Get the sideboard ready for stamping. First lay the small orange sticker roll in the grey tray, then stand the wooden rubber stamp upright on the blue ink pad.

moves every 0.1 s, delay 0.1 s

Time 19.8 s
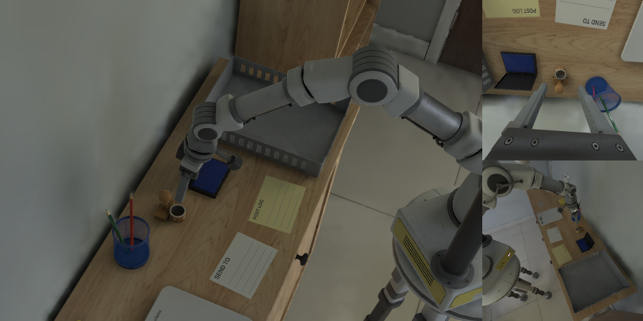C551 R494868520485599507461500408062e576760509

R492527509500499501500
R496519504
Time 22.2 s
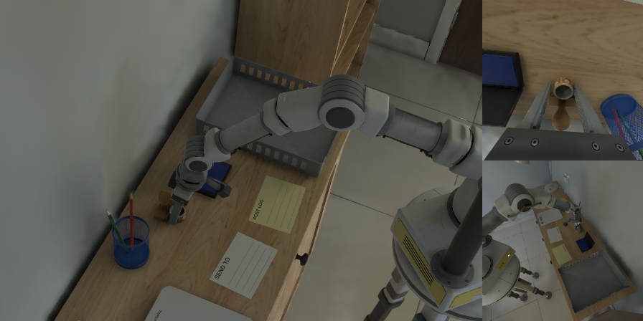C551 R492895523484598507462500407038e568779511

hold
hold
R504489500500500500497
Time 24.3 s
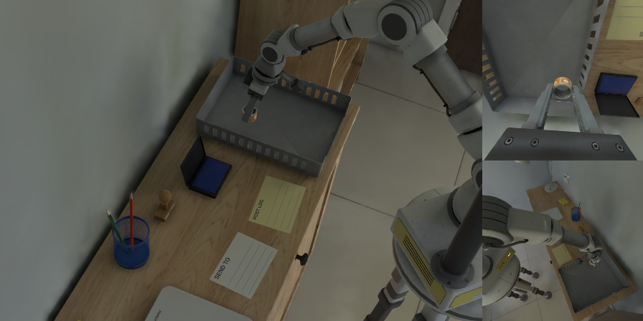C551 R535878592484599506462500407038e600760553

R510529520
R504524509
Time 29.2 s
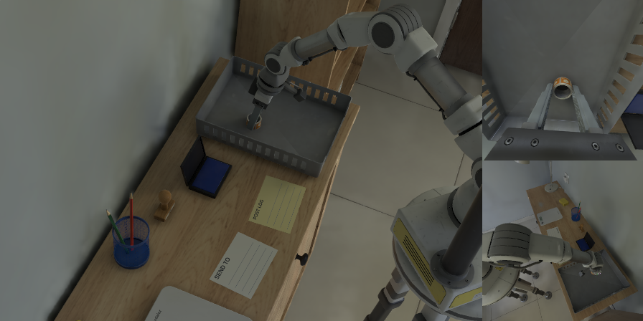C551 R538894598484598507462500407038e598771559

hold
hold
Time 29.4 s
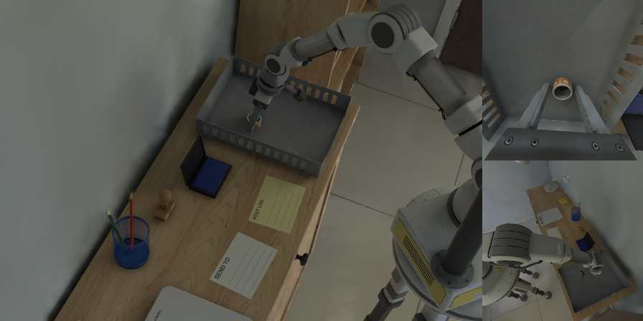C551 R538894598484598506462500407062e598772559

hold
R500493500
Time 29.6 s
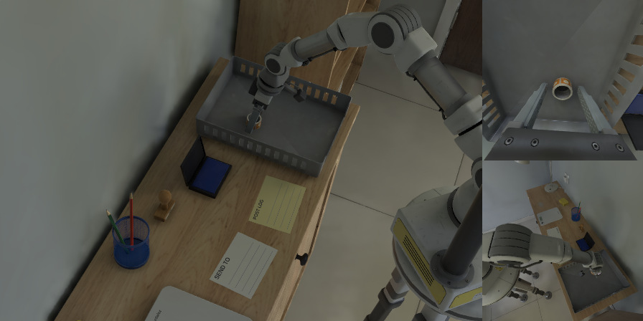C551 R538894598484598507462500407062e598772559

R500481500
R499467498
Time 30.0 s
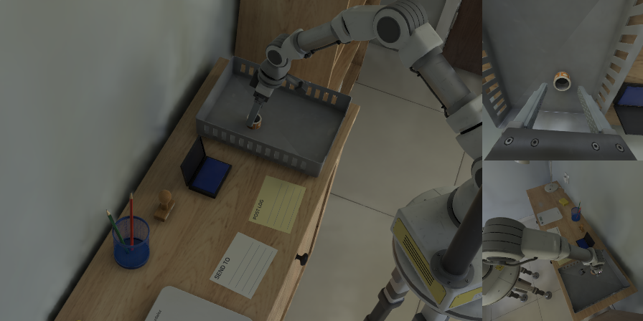C551 R537882597484598507462500407062e601763556

R479464474
R471478464
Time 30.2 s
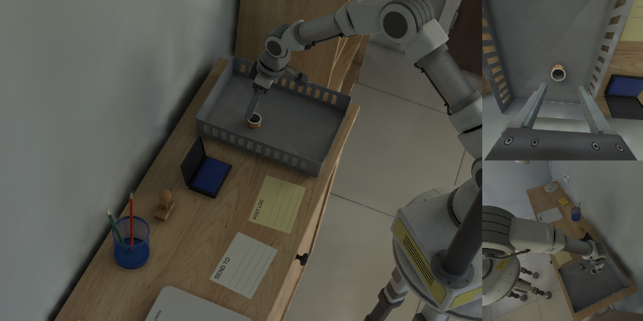C551 R534874592484598507462500407062e600758551

R467490459
R465497457500499500500
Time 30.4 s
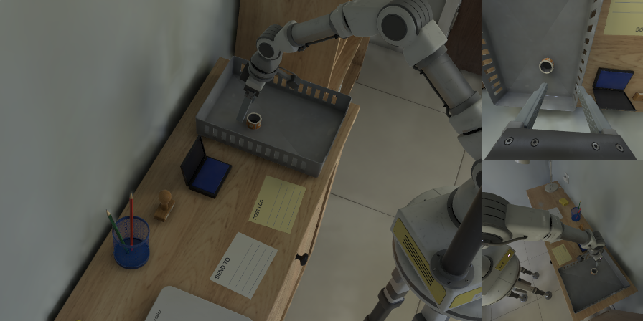C551 R525871581484598507462500407062e596756546

R464499456
R464500457
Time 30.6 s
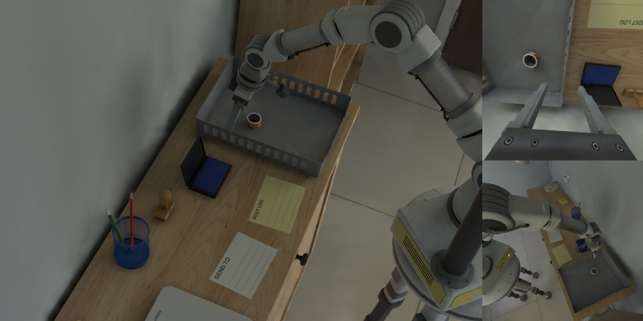C551 R520871574484598507463500407062e592756541

R465500458
R464501457
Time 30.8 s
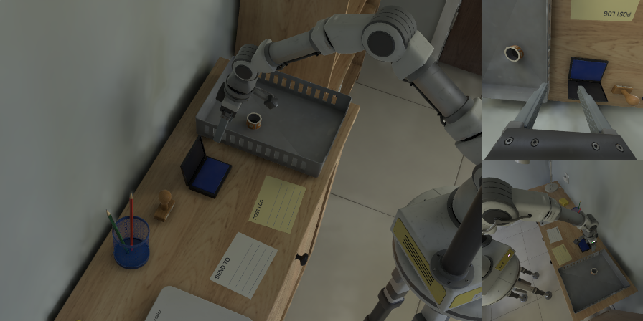C551 R511871563484598507463500407062e587758536

R464500456
R465501457
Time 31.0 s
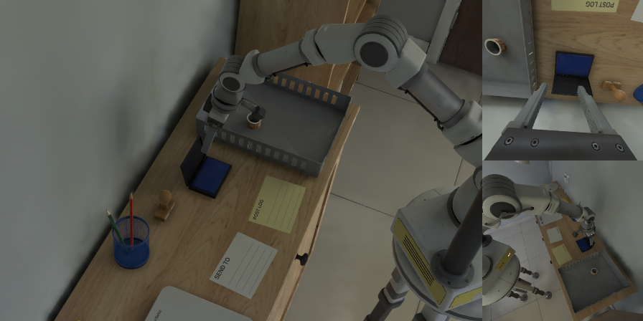C551 R506871556484598507463500407062e583760530

R465500457
R465500457
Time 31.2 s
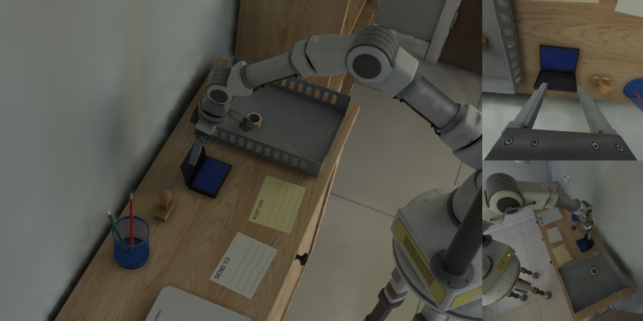C551 R499872547484598507463500407062e579763525

R466500458
R470501462
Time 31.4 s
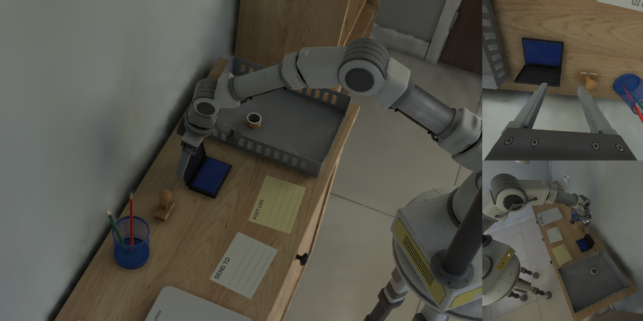C551 R492871538484598507463500407062e575766519

R474501468
R481502477
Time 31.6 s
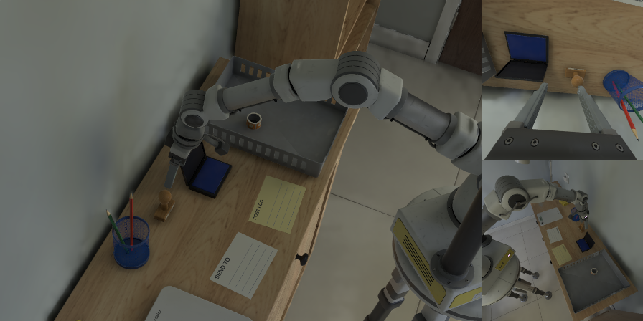C551 R486872529484598507463500407062e572770515

R487503485
R494503492
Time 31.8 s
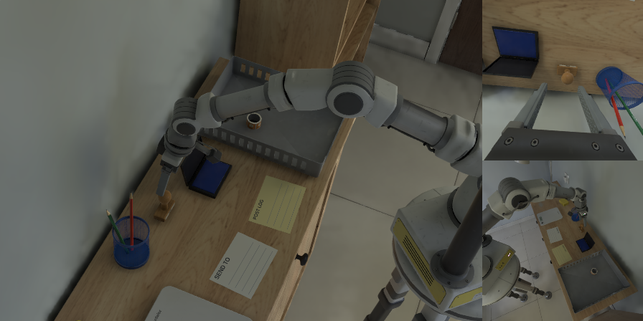C551 R484872527484598507463500407062e571773513

R497501497
hold
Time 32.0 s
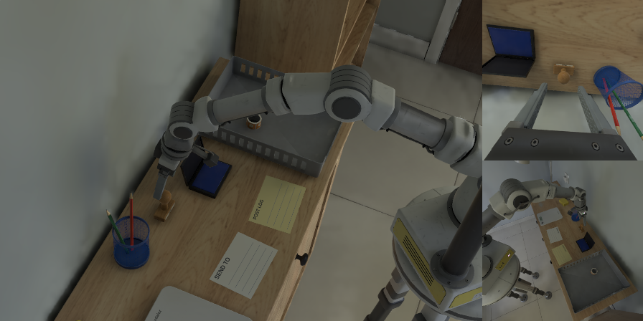C551 R483873526484598507463500407062e570773512

hold
hold
R500512500
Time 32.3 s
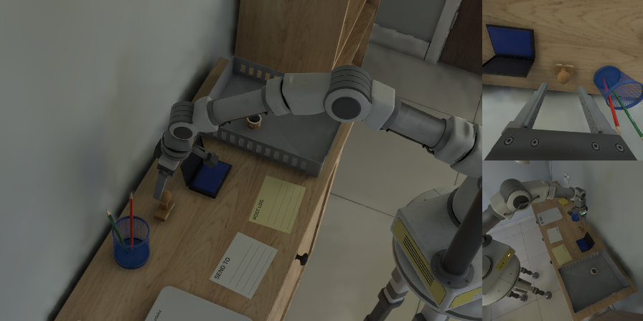C551 R483873526484598507463500407062e570773513

R500524501
R500531501
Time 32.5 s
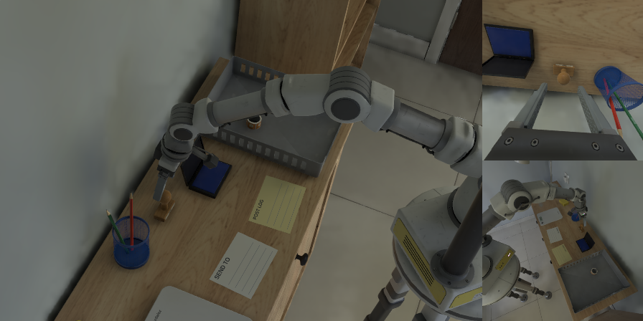C551 R483877526484598507463500407062e569776513

R499528501
R499522500
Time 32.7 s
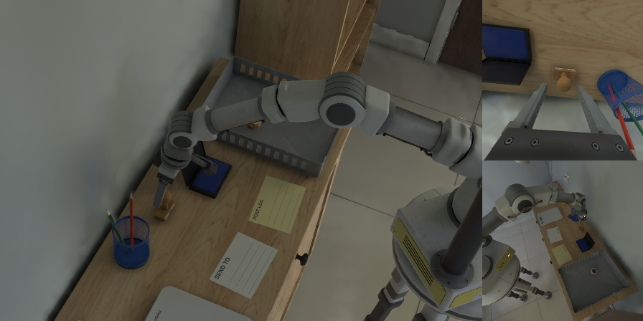C551 R483883526484598507463500407062e568780513

R500516500
R500508500
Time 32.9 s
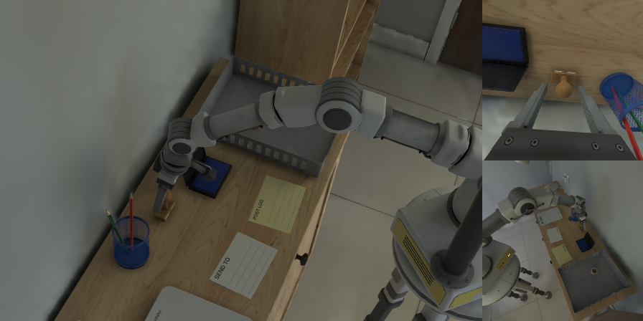C551 R483887526484598507463500407062e568783513

hold
hold
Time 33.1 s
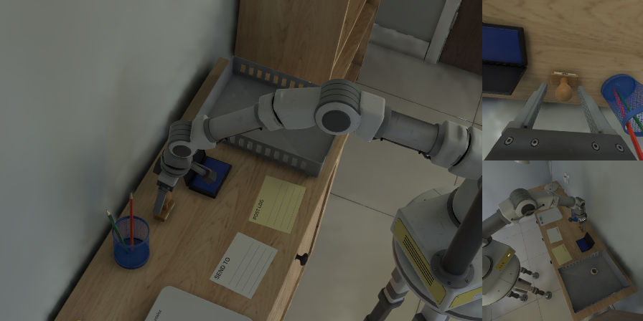C551 R483888526484598507463500407062e568783513

hold
R500500500500500500460
R500500500500500500460
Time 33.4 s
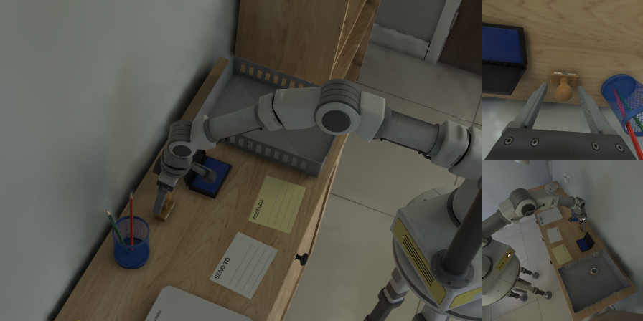C551 R483888526484598507463500407061e568783513

R500500500500500500460
R500500500500500500461
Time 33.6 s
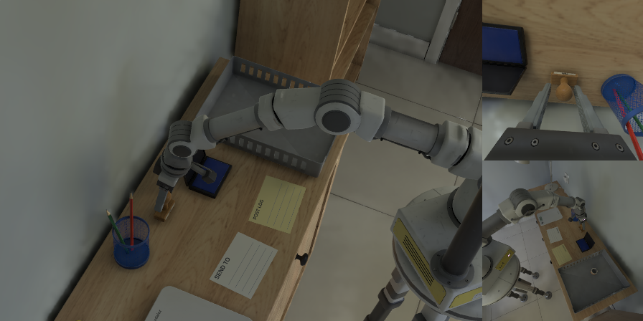C551 R483888526484598507463500407032e568783513

hold
hold
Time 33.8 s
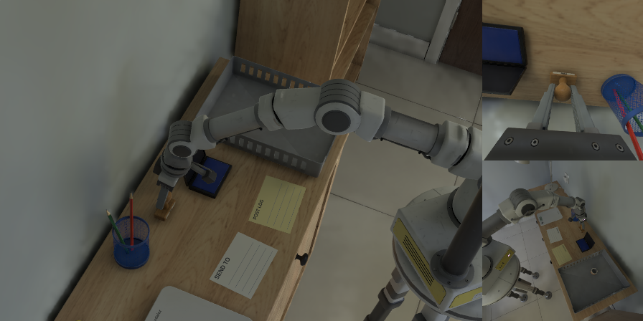C551 R483888526484598507463500407029e568783513

R501494500
R503483500
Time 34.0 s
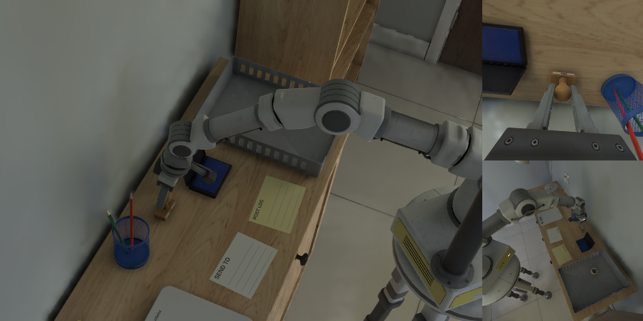C551 R483887526484598507463500407029e568783513

R512474503
R528472506
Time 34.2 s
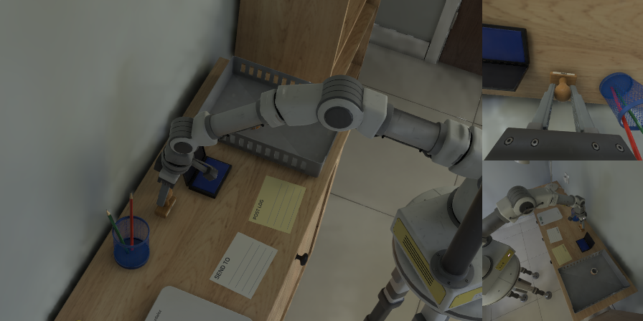C551 R485882527483598507463500407029e569777513

R541479512
R547489518
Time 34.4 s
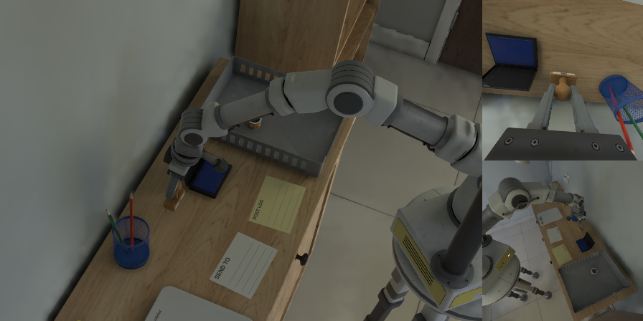C551 R493877529483598507463500407029e574766515

R543498528
R535500538
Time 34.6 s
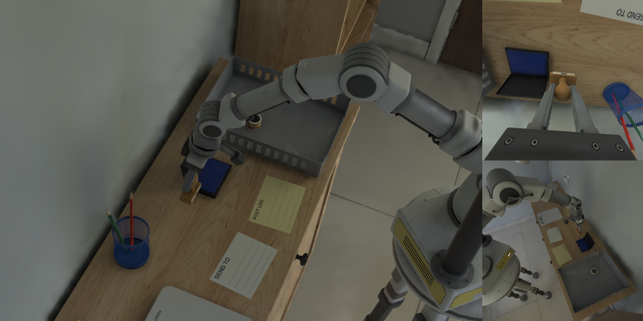C551 R502876535483598507463500407029e578760519

R524502542500501499500
R515503539
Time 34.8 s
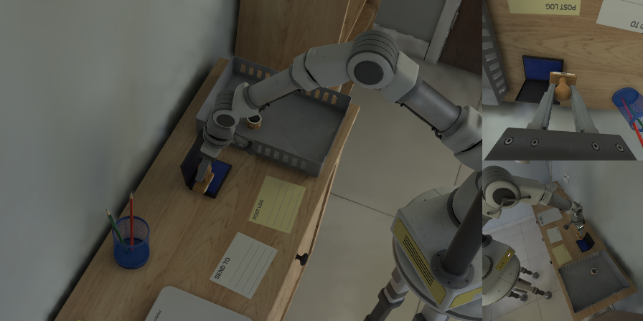C551 R507876544484598507463500407029e581758524

R510505529
R506506519
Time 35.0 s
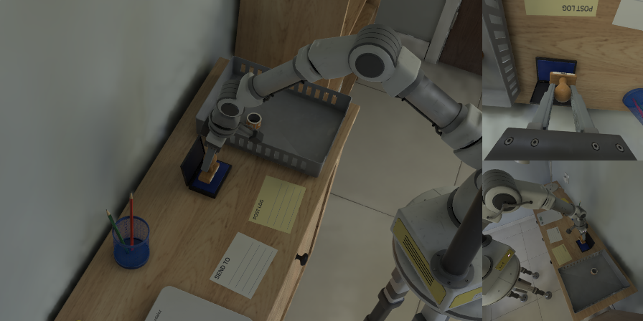C551 R509877550484599507462500407029e582759528

R502505509
R500503503
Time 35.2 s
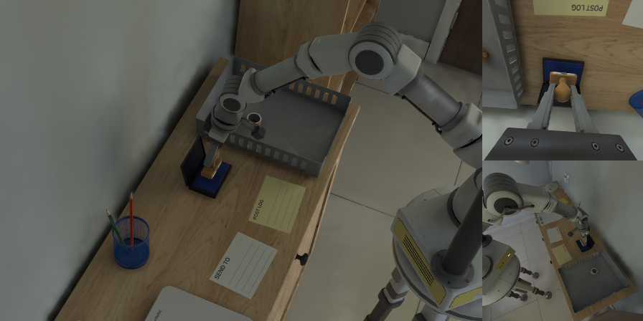C551 R510879553484598507462500407029e582760529

hold
hold
